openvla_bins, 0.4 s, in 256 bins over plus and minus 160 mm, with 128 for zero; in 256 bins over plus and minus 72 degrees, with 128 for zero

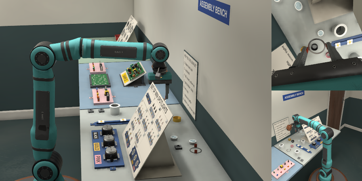R 118 30 2023, 2 94 33, -100 4 -7, 59. Base. Camera 858, -1 -95 -33

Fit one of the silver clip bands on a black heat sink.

54 131 117 128 124 127 118 128 128 128
